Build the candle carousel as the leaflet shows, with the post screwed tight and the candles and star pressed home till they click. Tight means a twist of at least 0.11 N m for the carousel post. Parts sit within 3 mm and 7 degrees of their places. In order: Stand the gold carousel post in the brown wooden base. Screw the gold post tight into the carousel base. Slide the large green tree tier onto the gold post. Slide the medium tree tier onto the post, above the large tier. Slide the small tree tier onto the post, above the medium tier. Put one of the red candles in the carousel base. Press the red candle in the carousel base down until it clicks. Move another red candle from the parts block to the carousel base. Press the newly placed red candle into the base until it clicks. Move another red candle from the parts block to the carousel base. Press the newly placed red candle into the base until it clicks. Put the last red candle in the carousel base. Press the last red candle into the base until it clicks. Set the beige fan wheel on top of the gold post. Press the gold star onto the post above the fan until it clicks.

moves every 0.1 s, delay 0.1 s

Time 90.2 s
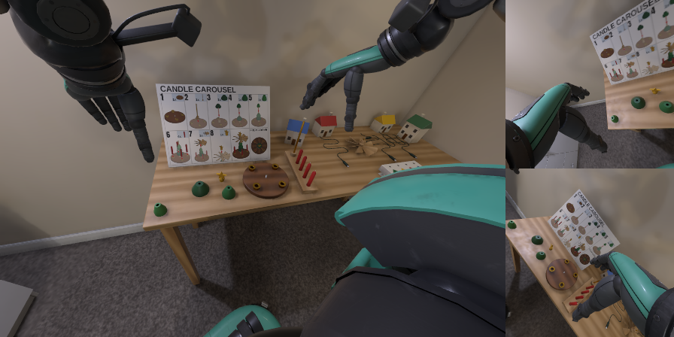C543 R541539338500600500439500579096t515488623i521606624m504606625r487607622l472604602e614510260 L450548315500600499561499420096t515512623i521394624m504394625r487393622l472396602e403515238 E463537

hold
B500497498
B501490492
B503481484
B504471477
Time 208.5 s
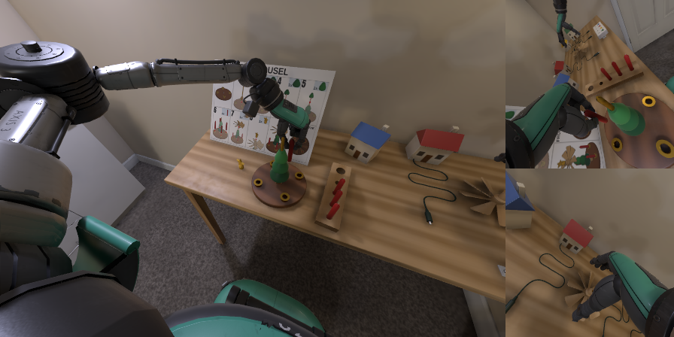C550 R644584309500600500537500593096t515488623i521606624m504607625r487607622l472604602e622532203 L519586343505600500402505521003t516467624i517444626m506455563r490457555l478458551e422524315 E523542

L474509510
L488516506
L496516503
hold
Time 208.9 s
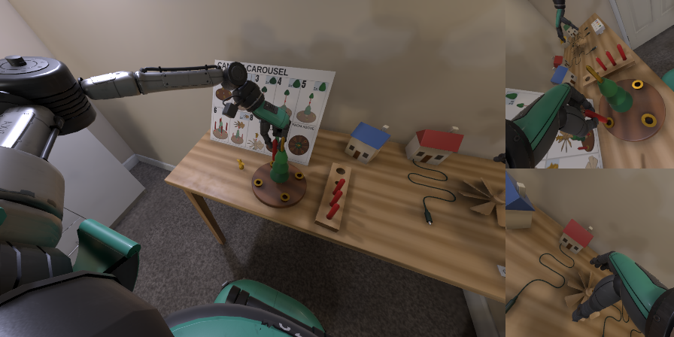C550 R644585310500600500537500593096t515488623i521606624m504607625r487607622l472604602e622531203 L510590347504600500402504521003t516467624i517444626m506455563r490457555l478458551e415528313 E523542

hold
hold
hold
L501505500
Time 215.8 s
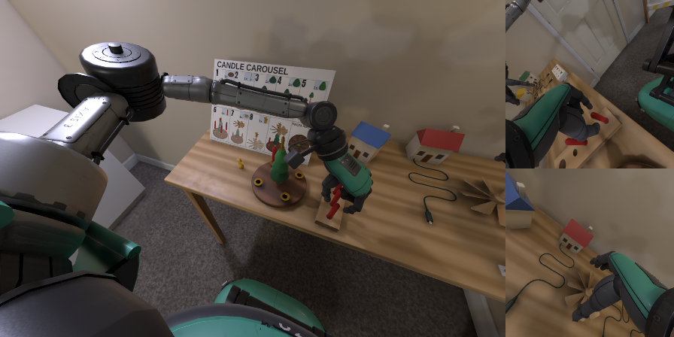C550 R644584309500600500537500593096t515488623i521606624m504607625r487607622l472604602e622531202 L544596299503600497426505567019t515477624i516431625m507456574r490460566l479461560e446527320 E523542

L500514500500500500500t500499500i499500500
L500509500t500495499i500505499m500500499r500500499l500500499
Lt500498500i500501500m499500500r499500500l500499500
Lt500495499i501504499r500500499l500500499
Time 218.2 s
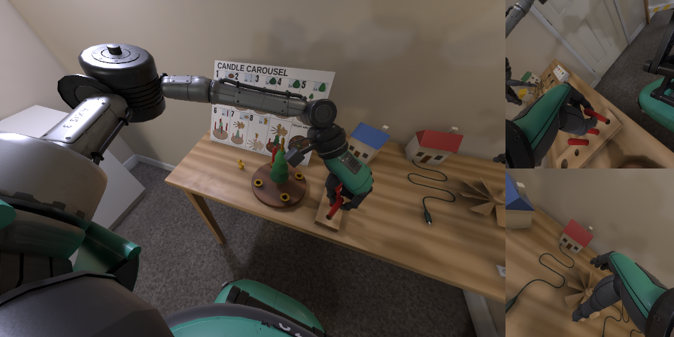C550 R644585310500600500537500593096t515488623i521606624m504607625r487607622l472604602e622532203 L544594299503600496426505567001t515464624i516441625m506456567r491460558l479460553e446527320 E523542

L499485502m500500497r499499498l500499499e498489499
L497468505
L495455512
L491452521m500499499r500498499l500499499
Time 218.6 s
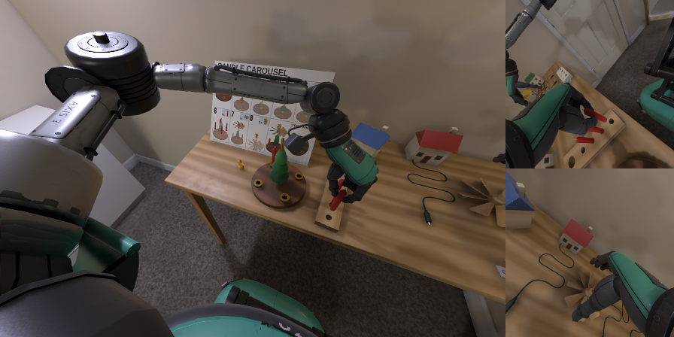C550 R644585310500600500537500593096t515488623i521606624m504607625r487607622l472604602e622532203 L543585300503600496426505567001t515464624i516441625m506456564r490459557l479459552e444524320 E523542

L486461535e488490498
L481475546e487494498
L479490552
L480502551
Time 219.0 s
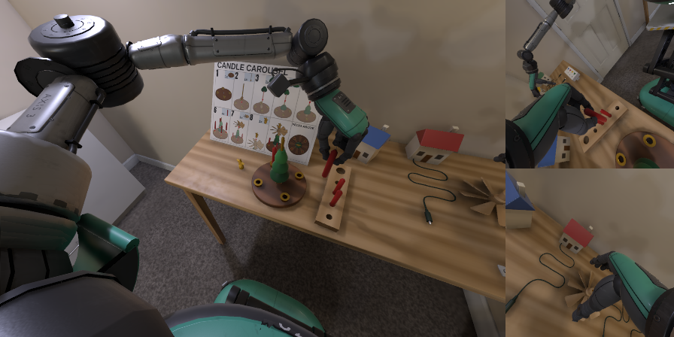C550 R644585309500600500537500593096t515488623i521606624m504607625r487607622l472604602e622532203 L537569317504600496426506567002t515464624i516441625m506455563r490457556l478458551e439519319 E523542

L484520540
L489533527e501515502
L493538515500500501500e503514502
L497534508e502514501
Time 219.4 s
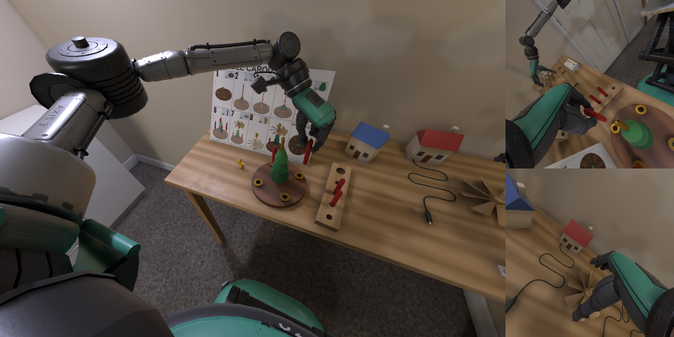C550 R644584309500600500537500593096t515488623i521606624m504607625r487607622l472604602e622531203 L530580332504600496426506567002t515464624i516441625m506455563r490457556l478458551e438525319 E523542

L499529503e502513501
L500523500e501510500
L500513499e500505500
L500504500
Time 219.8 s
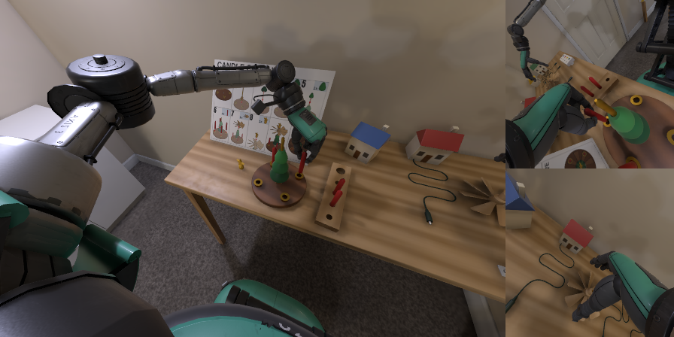C550 R644584309500600500537500593096t515488623i521606624m504607625r487607622l472604602e622532203 L530591334503600495426505567002t515464624i516441625m506455563r490457556l478458551e439531320 E523542

hold
hold
L499504499
L499508500
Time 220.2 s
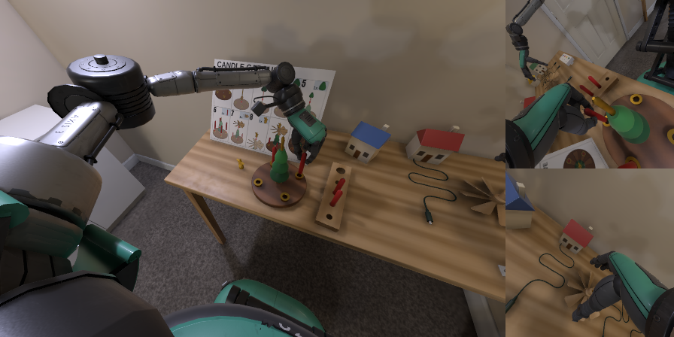C550 R644584309500600500537500593096t515488623i521606624m504607625r487607622l472604602e622531202 L530592334503600496426505567002t515464624i516441625m506455563r490457556l478458551e439530320 E523542

L500510500
L501510500
L500511500
L500509500
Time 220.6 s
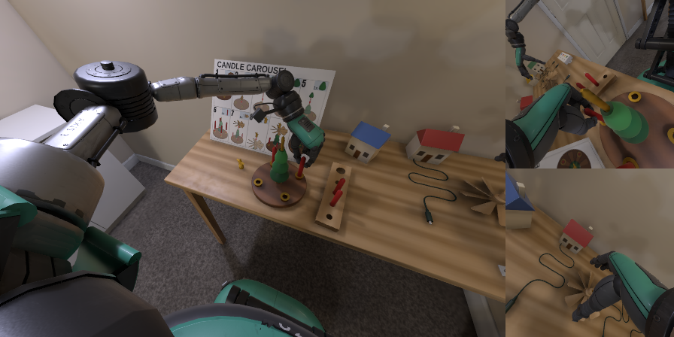C550 R644584309500600500537500593096t515488623i521606624m504607625r487607622l472604602e622531202 L530596334503600496426505567002t515464624i516441625m506455563r490457556l478458551e439533320 E523542

L500505500
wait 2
Lt502488496i502511496
Lt501496499i501504499
Lt500501500i500499500
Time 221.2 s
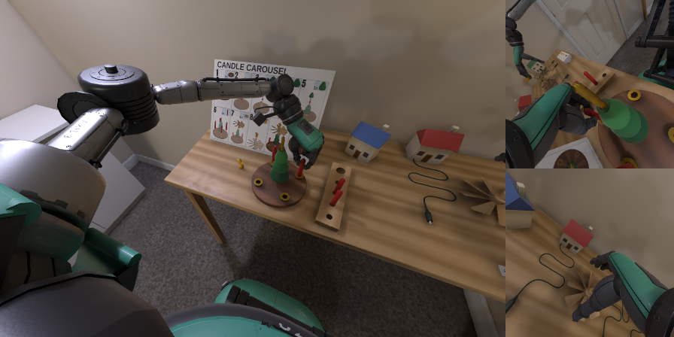C550 R644584309500600500537500593096t515488623i521606624m504607625r487607622l472604602e622531203 L530598334503600496426505567002t515464624i516441625m506455563r490457556l478458551e440534320 E523542

Lt500502500i500499500
Lt500502500i500498500
Lt500502500i499498500
Lt500506500i499495500m500500502r500501501l500501501
Lt500505500i499496500m500499504r500501502
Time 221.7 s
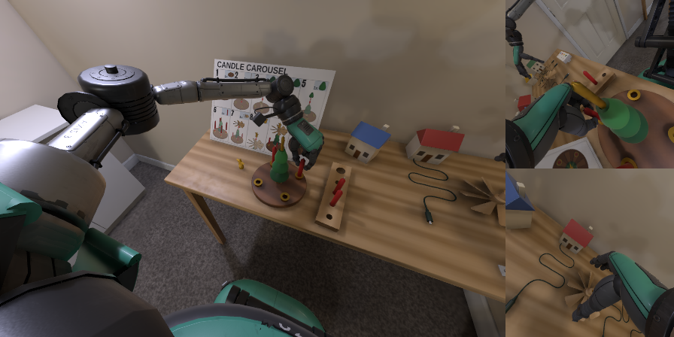C550 R644584309500600500537500593096t515488623i521606624m504607625r487607622l472604602e622531202 L530598334503600496426505567006t515467624i516438625m506455563r490457556l478458551e439534320 E523542

Li500498500m500501505r500502506l501502505
Lm500502507r500501504l500501503
L499498500r500503504l501501506
L499491500497500496500m500501505r500502503
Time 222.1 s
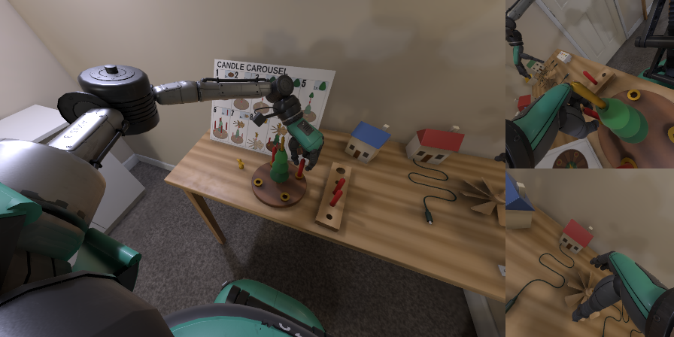C550 R644584309500600500537500593096t515488623i521606624m504607625r487607622l472604602e622531202 L530598334503600496426505567011t515472624i515435626m506456570r490459561l478460555e439534320 E523542

L498483501493500491500m500500502r500501503l501501504
L496478503490500489500m500500502l500500502e489504498
L494478504490500489500r500500502l500500501
L490485507491500490500r500499501
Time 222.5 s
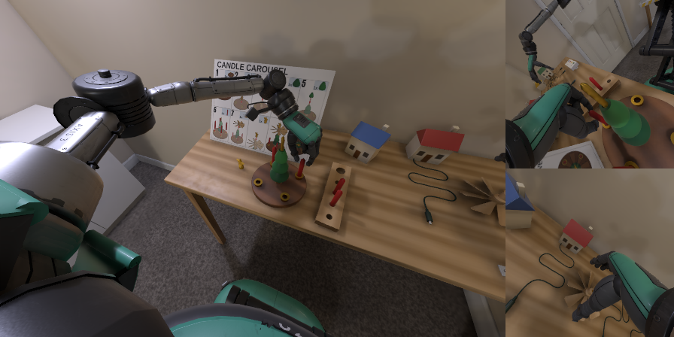C550 R644584309500600500537500593096t515488623i521606624m504607625r487607622l472604602e622531203 L529592334514598487427519566011t515472624i515435626m506457573r490461564l479461559e436535319 E523542

L487494510493500492500r500499501
L491500507496500496500r500499501e495512498
L496504502e499510499
L500506500
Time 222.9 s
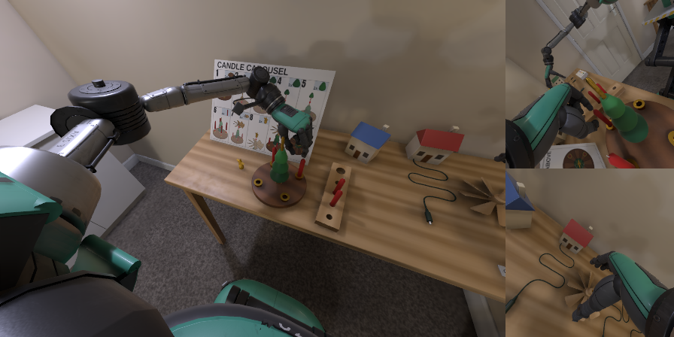C550 R644584309500600500537500593096t515488623i521606624m504607625r487607622l472604602e622531203 L525588337525594477430534563011t515472624i515435626m507457574r490460565l479461559e432540318 E523542

L501507500500500500500
L500508500
L499511500
L499514500
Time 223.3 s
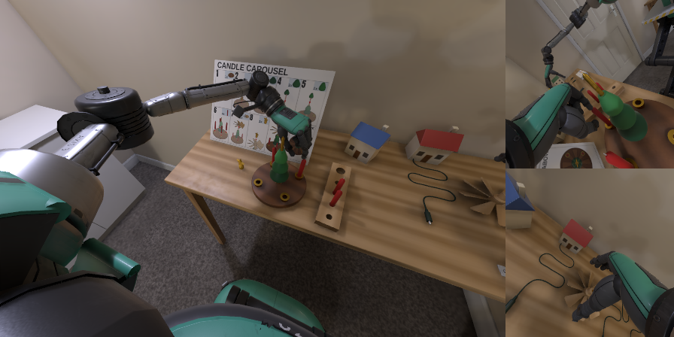C550 R644584310500600500537500593096t515488623i521606624m504607625r487607622l472604602e622531203 L526590337526594477430535563013t515472624i515432626m507457574r490460566l479461559e433542318 E523542

L500516500i500505499
L501517499i500503500
L501517499
Li500504500
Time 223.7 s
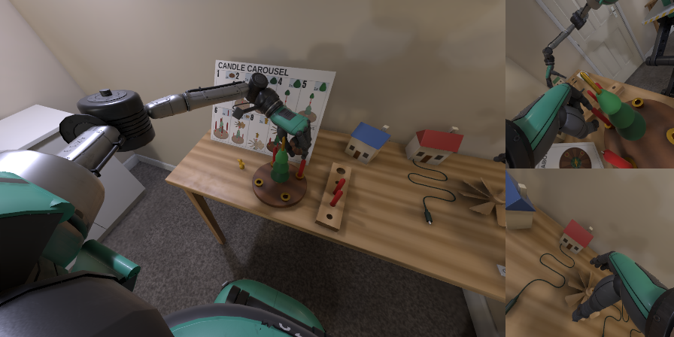C550 R644584310501600500537499593096t515488623i521606624m504607625r487607622l472604602e623532203 L526590338528593476431536563012t515472624i515433625m507457574r490460566l479461559e433543319 E523542

hold
L501515499t500504500i500500501
L501504500t500510500i500493501
L502492499t500510500i500490500
L509480493502496504500i500488500
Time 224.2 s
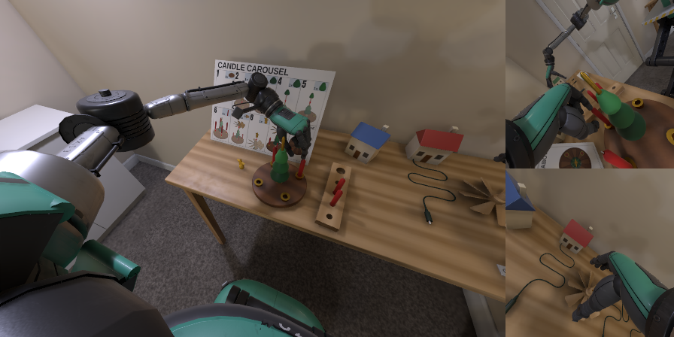C550 R644584310500600500537500593096t515488623i521606624m504607625r487607622l472604602e623532203 L525590337527593476431536563016t515476624i515433625m507457574r490460566l479461559e433543318 E523542

L516472488504492504500i500495500e495479501
L526473479506486507500i500499500e497473501
L535477473506481509500e502470501
L541489470506479510500e513468502
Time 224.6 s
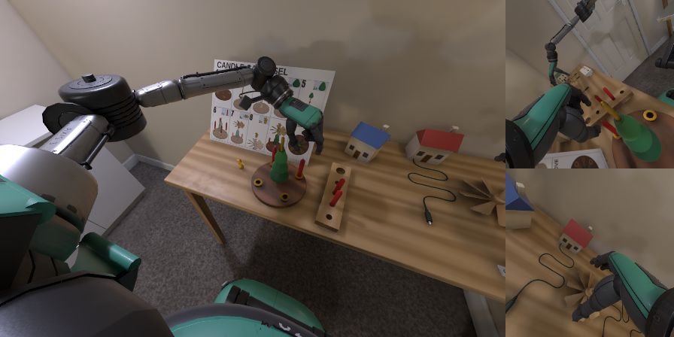C550 R644584310500600500537500593096t515488623i521606624m504607625r487607622l472604602e622531203 L532581332522596484421527555028t515482624i515423626m506457574r490460566l479461559e431535318 E523542

L543502469506478511500
L538512473504481510500
L529518479503485507500
L517522487502490504500
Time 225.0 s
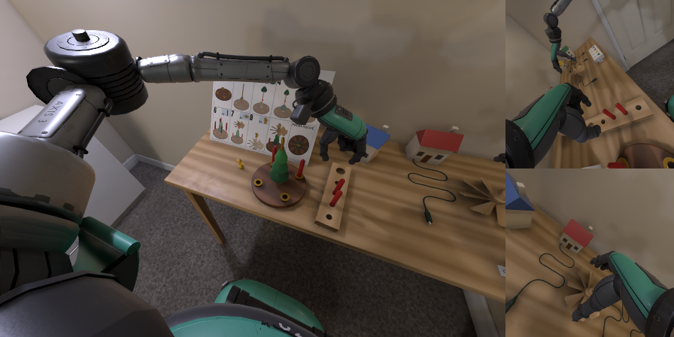C550 R644585310500600500537500593096t515488623i521606624m504607625r487607622l472604602e622531203 L549581321509600496405510530028t515483624i515423625m506457574r490460566l479461559e441522319 E523542

L507521494501495502500e512495499
L502513498
hold
L500501500
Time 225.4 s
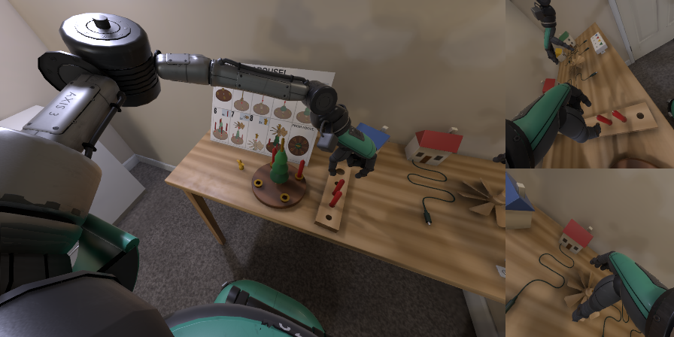C550 R644585310500600500537500593096t515488623i521606624m504607625r487607622l472604602e622532203 L553589318505600499402505521028t515483624i515423625m506457574r490460566l479461559e448519319 E523542

hold
L500501500t500497500i500503500
L500509500t500494500i500509500
L500518500i500505500
L500522500t500495500i500506500
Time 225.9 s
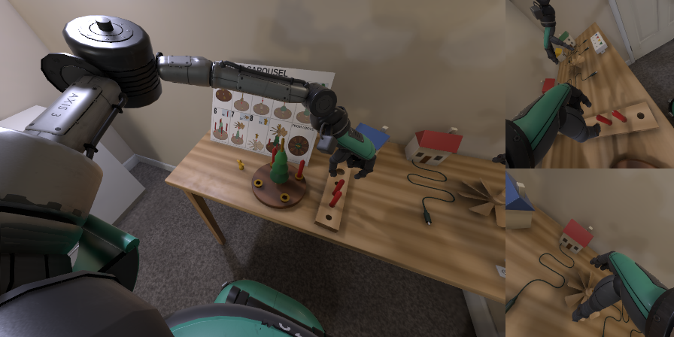C550 R644585310500600500537500593096t515488623i521606624m504607625r487607622l472604602e622532203 L553591318505600499402505521024t515480624i515427626m506457574r490460566l479461559e448521319 E523542

L501521501t500496500i500504500
L500519500t500496500
L500515500t500496499i500505499
L500508500t500499500i500501500
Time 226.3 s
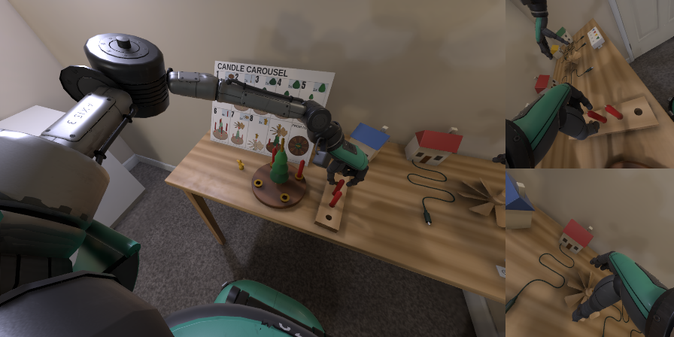C550 R644585310500600500537500593096t515488623i521606624m504607625r487607622l472604602e622532203 L554600318505600499402505521015t515475624i515433626m506457574r490460566l479461559e449525320 E523542

Lt500499500e502496500
hold
hold
Lt500498500i500503500
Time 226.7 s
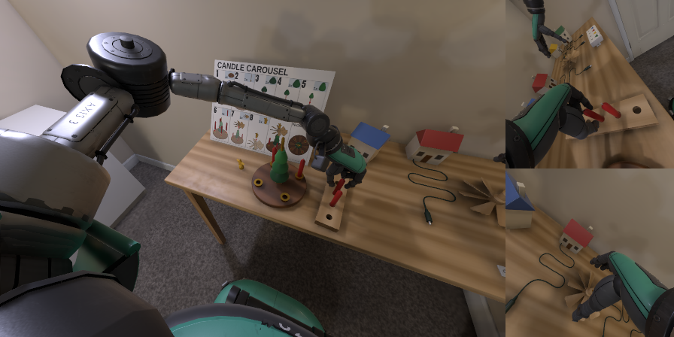C550 R644585309500600500537500593096t515488623i521606624m504607625r487607622l472604602e622531203 L553602317505600499402505521013t515473624i515434626m507457574r490460566l479461559e450525320 E523542

Lt500495500i500506500
hold
Lt500496500i501506500
Lt500496500i501506500
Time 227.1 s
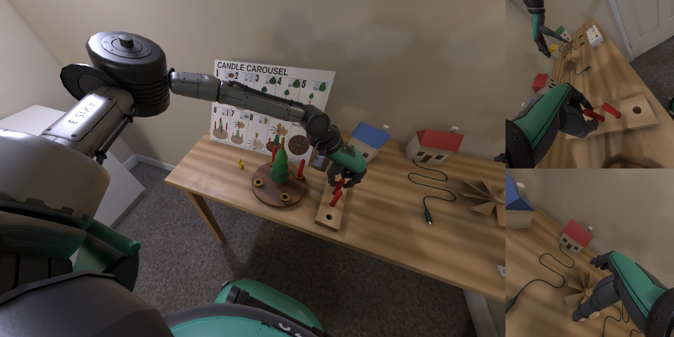C550 R644584310500600500537500593096t515488623i521606624m504607625r487607622l472604602e622531203 L554601318505600499402505521007t515469624i515438626m507457574r490460566l479461559e450525320 E523542

Lt500496500i501506500
Lt500498499i500504499
Lt500492497i501509496m500500499r500500499l500500499
Lt501486495i502514494m500500497r500500497l500500497
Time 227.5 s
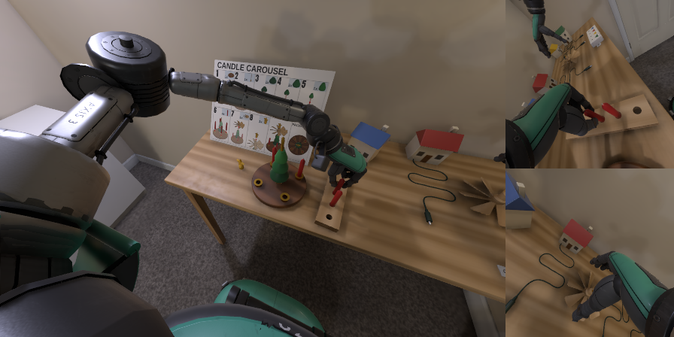C550 R644585310500600500537500593096t515488623i521606624m504607625r487607622l472604602e622531203 L554601318505600499402505521003t515467625i516442626m506457574r490460566l479461559e450525320 E523542

Lt502484495i503515494l501500497
L500498500t502484495m500500497r500500497
L500492500m500500497r500500497l501499498
L500485499m500500497l500500498
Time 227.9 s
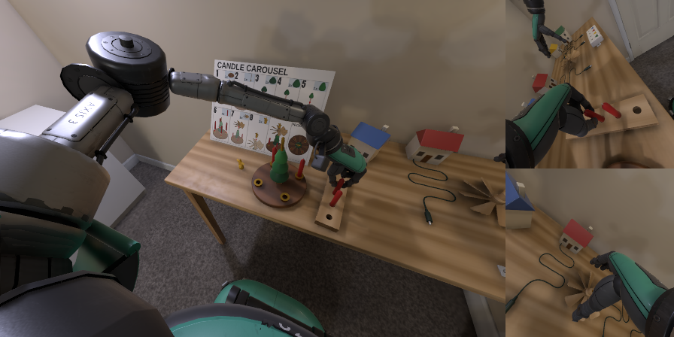C550 R644585310500600500537500593096t515488623i521606624m504607625r487607622l472604602e622531203 L553601318505600499402505521002t515466624i517443625m507457571r490460563l479461557e450525320 E523542

L499481499m500500497r500500497l500500498
L499482500m500500497r500500497l500500498
L500489500
L500496500m500500497r500499498l500499498
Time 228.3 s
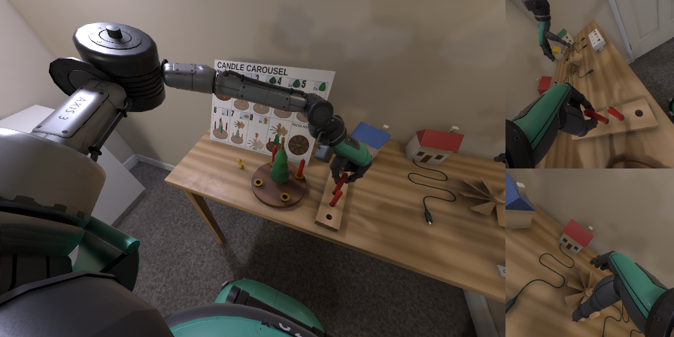C550 R644585310500600500537500593096t515488623i521606624m504607625r487607622l472604602e622531203 L553594317505600499402505521002t515466624i517443625m507456567r491460559l479460554e449522319 E523542

hold
hold
L500486500t503484495m500499498r499499499l500499499
L498471500500499500500
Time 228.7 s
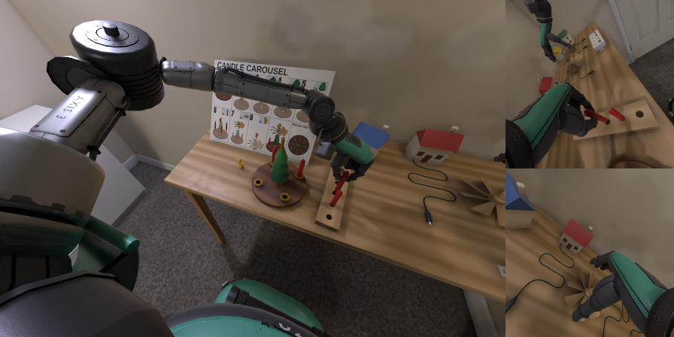C550 R644585309500600500537500593096t515488623i521606624m504607625r487607622l472604602e622531203 L553593317505600499402505521002t515466624i517443625m507456564r491459558l479459552e448521319 E523542

L492458499500498500500e488478496
L483454497500497501500r500499499e480472494
L469460497500496501500
L456470496500495500500
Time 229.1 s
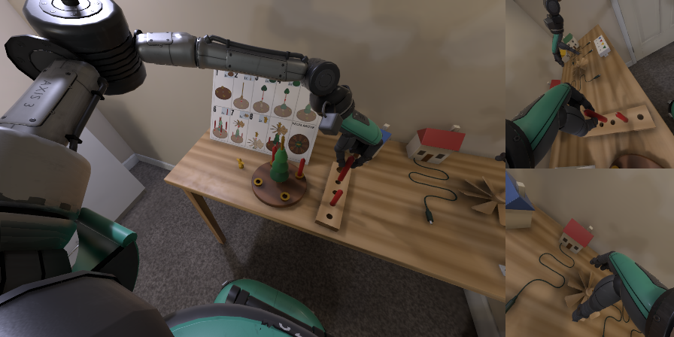C550 R644584309500600500537500593096t515488623i521606624m504607625r487607622l472604602e622531202 L550577317504600499402505518002t515466624i517443625m507455563r490458557l478458552e443512317 E523542

L447485496500495501500
L445495496500495501500e446499483
L449504497500495501500e452505482
L458510497500496501500e460508483
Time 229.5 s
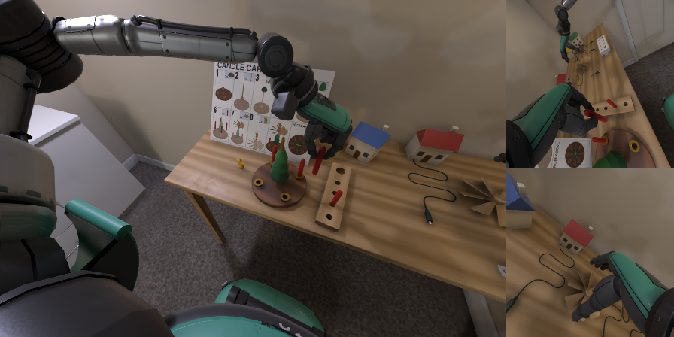C550 R644584309500600500537500593096t515488623i521606624m504607625r487607622l472604602e622531203 L529569315505600500401505510002t515466624i517443625m507455563r490458556l478458551e421509311 E523542

L473523497499497501500
L486535498499497501500
L495537499
L499533500
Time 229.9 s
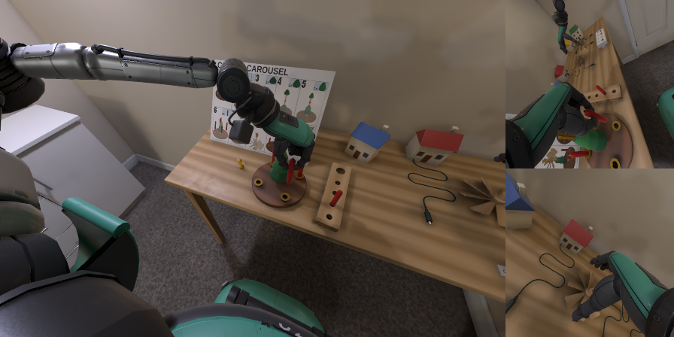C550 R644584310500600500537500593096t515488623i521606624m504607625r487607622l472604602e623531203 L516578314504600500400504505002t515466624i517443625m507455563r490458556l478458551e409514307 E523542

L500527500
L500521499e504501503
L499512499e504500502
Lt504485495r500499499
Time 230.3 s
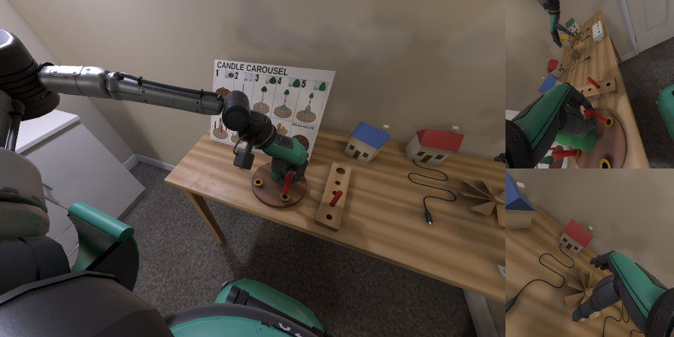C550 R644584309500600500537500593096t515488623i521606624m504607625r487607622l472604602e622531203 L516590314504600499400504504002t515466624i517443625m507455563r490458556l478458551e411517309 E523542

hold
L500499500500499500500
hold
hold
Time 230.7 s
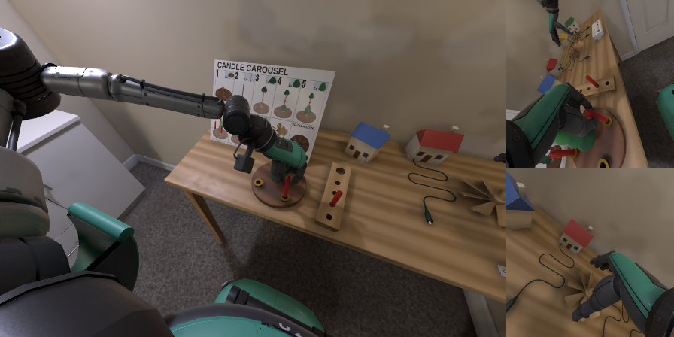C550 R644584309500600500537500593096t515488623i521606624m504607625r487607622l472604602e622531203 L516591314504600499400504504002t517466624i517443625m507455563r490457556l478458551e411517309 E523542

L501504500501500500500
L501509501502500501500
L501511501
L500511501
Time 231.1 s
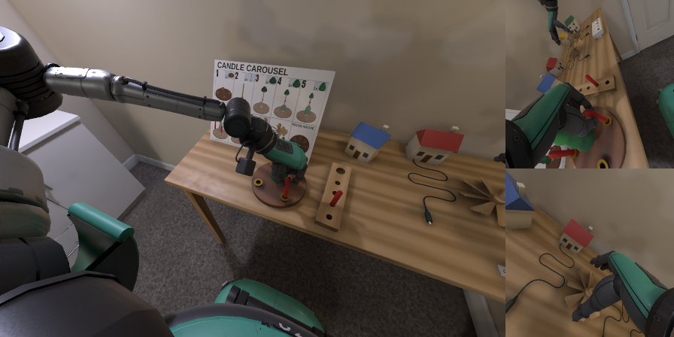C550 R644584310500600500537500593096t515488623i521606624m504607625r487607622l472604602e622531203 L516593314503600501400503504002t517466624i517443625m507455563r490457556l478458551e412517310 E523542

L500511500
L500509500
L500506500
hold
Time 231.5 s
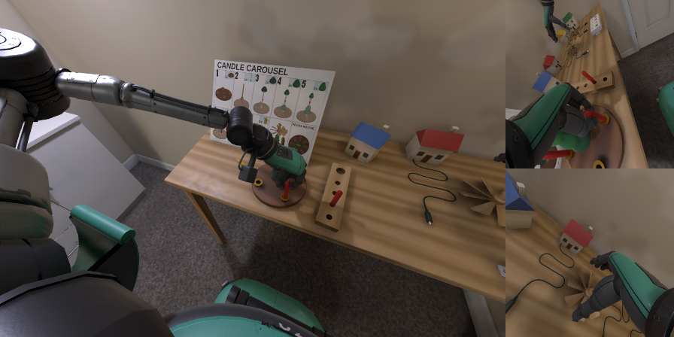C550 R644584310500600500537500593096t515488623i521606624m504607625r487607622l472604602e622531203 L516598314503600501400503504002t517466624i517443625m507455563r490457556l478458551e413519311 E523542

hold
hold
hold
hold
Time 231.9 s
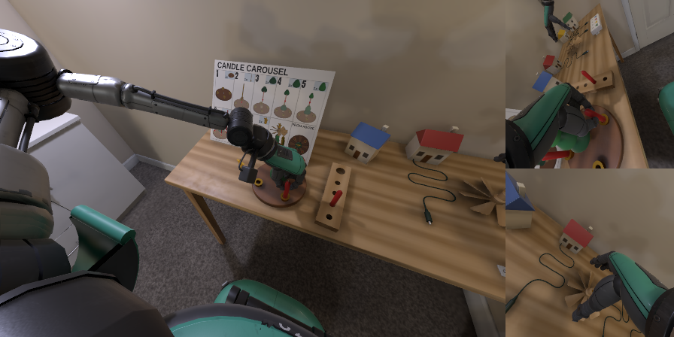C550 R644585310500600500537500593096t515488623i521606624m504607625r487607622l472604602e622531203 L516598314503600501400503504002t517466624i517443625m507455563r490457556l478458551e413519311 E523542

Lt501485495i501514495
hold
hold
hold
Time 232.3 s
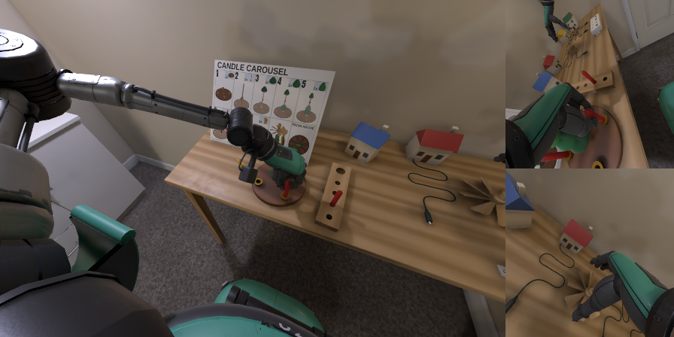C550 R644585310500600500537500593096t515488623i521606624m504607625r487607622l472604602e622531203 L516598314503600501400503504002t516466624i516443625m507455563r490457556l478458551e413519311 E523542

hold
hold
hold
hold
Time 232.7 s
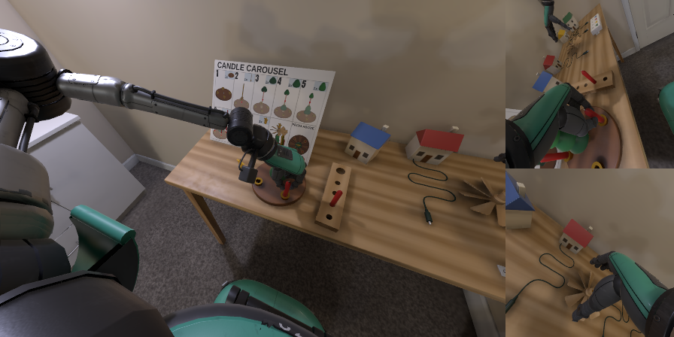C550 R644584310500600500537500593096t515488623i521606624m504607625r487607622l472604602e622531203 L516598314503600501400503504002t516466624i516442625m507455563r490457556l478458551e413519311 E523542

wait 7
Lt501491497i501509497
Lt500498500i500502500
Lt500501500i500499500
Lt500502500i500499500
Lt501502500i500498500
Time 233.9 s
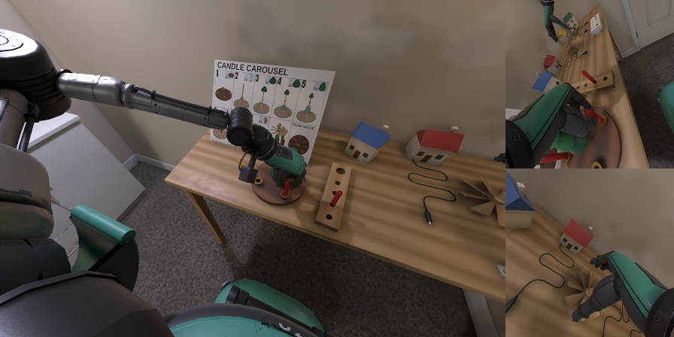C550 R644584310500600500537500593096t515488623i521606624m504607625r487607622l472604602e622531203 L516598314503600501400503504004t515467624i516441626m507455563r490457556l478458551e413519311 E523542

Lt501502500i500498500
Lt500504500i499494499m500500502r500502502l500501502
Lm500500504r500501504l501503503
Lt499502500m500503506r500503505l500502505
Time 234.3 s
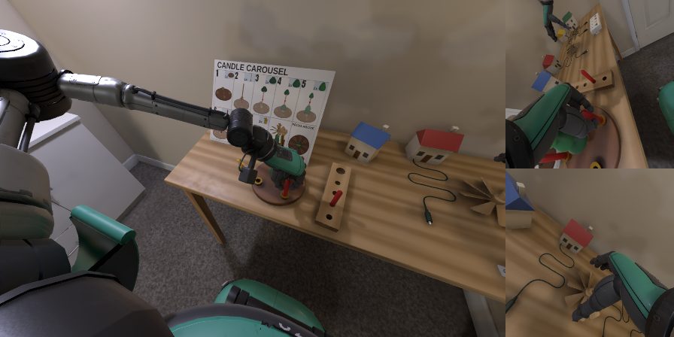C550 R644584309500600500537500593096t515488623i521606624m504607625r487607622l472604602e622531203 L516599314503600501400503504008t516470624i516438626m507455563r490458556l478459552e413519311 E523542

Li500499500m500501507r500501506l500501503
L499496500500500497500l500500502
L498488500499500492500m499499504r500500504l501500502
L497481500499501487500
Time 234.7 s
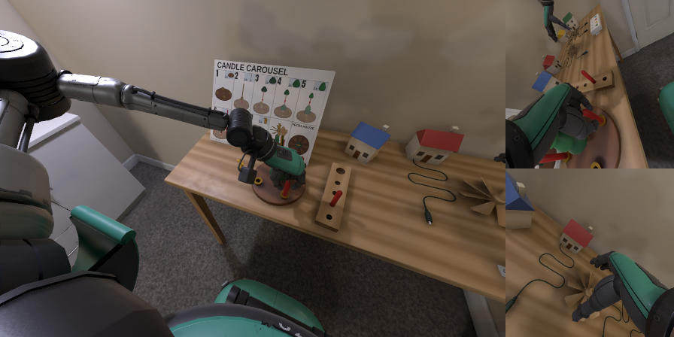C550 R644585309500600500537500593096t515488623i521606624m504607625r487607622l472604602e622531203 L516598314504600501400504504011t515472624i515434625m507457571r490460563l478461556e412520310 E523542

L494478500498501485500m500500502r500500502
L491480502498500485500m500500502l500500502
L485488504499500486500
L483496504499500490500
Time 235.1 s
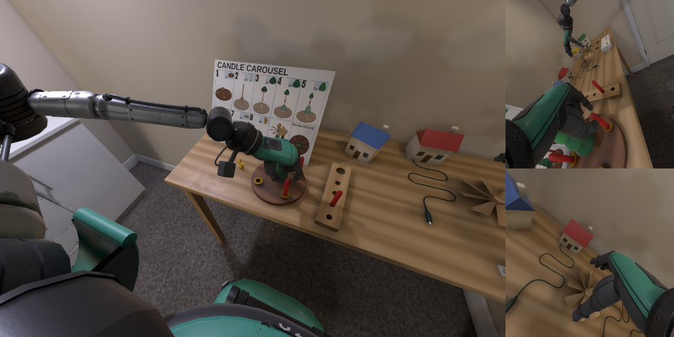C550 R644584310500600500537500593096t515488623i521606624m504607625r487607622l472604602e622531203 L515589314525597499403525504011t515472624i515434625m506457573r490460565l479461558e400525303 E523542

L490502502
L498505500
L501507500
L500508500500500500500
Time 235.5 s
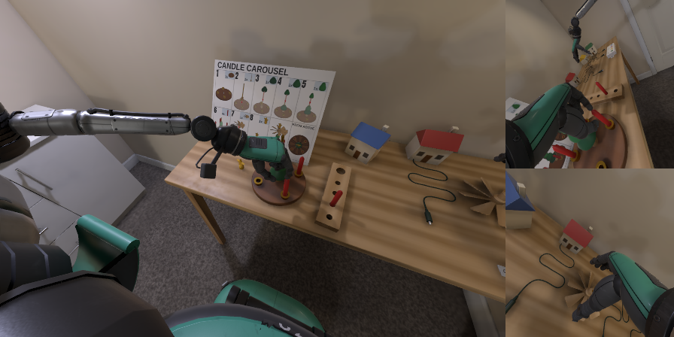C550 R644584310500600500537500593096t515488623i521606624m504607625r487607622l472604602e623531203 L511589315534594498406534503011t515472624i515434625m506457574r490460566l479461559e394530298 E523542

L499509500
L499512500
L499515500i500506500
L500514500
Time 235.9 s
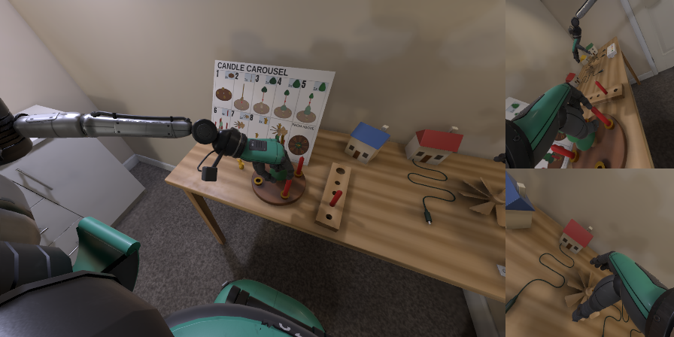C550 R644584310500600500537499593096t515488623i521606624m504607625r487607622l472604602e623532203 L511591316535594499406535503013t515472624i515432625m506457574r490460566l479461559e394531298 E523542

L500514500i500505500
Li501506500
Li501507500
hold
